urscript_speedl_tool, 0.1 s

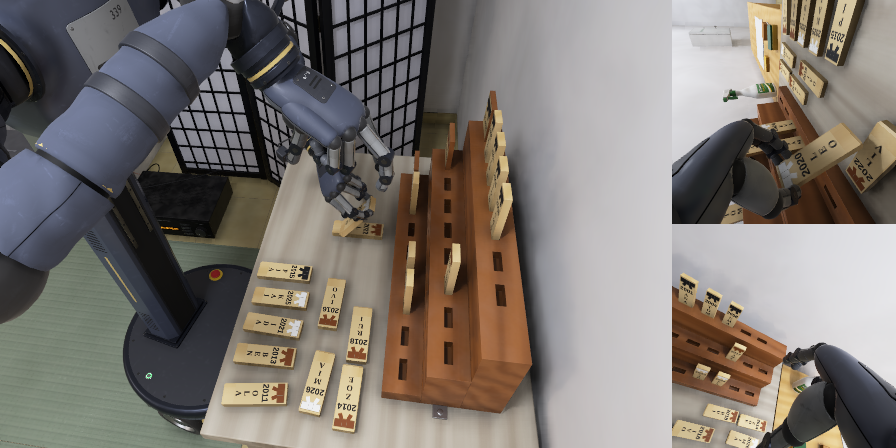R -17 380 421, 0 100 0, 93 0 -36, 96, tips 15 -12 123, 24 105 124, 6 106 125, -10 40 67, -21 39 59. L 25 672 627, 76 63 -13, 17 0 99, 30, tips 15 -24 124, 23 -69 125, 6 -69 125, -10 -42 56, -22 -41 51. Base. Camera 1585, -4 76 65, 100 5 0

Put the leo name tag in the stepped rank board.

speedl(in_tool([0.000, 0.000, 0.000, 0.00, 0.00, 0.00]), a=5) # right
rq_move(0) # right
set_thumb([0.000, 0.000, 0.000]) # right
set_index([0.000, 0.000, 0.000]) # right
set_middle([0.000, 0.000, 0.000]) # right
set_ring([0.000, 0.000, 0.000]) # right
set_little([0.000, 0.000, 0.000]) # right
speedl(in_tool([-0.100, 0.027, 0.066, 0.00, -0.77, 0.00]), a=5) # left
rq_move(214) # left
set_thumb([0.000, 0.000, 0.000]) # left
set_index([0.000, 0.000, 0.000]) # left
set_middle([0.000, 0.000, 0.000]) # left
set_ring([0.000, 0.000, 0.000]) # left
set_little([0.000, 0.000, 0.000]) # left
set_base([0.000, 0.000, 0.00])
